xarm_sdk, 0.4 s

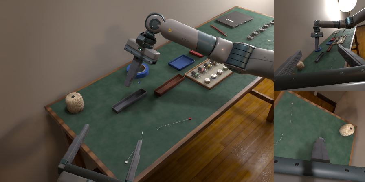R 796 -138 155, 18 48 -86, 97 3 22, 0. L 561 185 293, 43 -90 -7, -89 -41 -21, 128. Camera 225 460 801, 51 -58 -64, -78 -63 -5
right.set_servo_cartesian([796.3, -138.0, 154.6, 165.5, -27.6, 98.9])
right.set_gripper_position(0)
left.set_servo_cartesian([561.1, 184.9, 292.8, -108.3, -77.0, -136.7])
left.set_gripper_position(850)

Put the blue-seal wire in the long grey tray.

right.set_servo_cartesian([797.2, -132.1, 125.6, 165.3, -27.5, 93.4])
right.set_gripper_position(10)
left.set_servo_cartesian([561.2, 185.0, 292.7, -108.2, -76.9, -136.7])
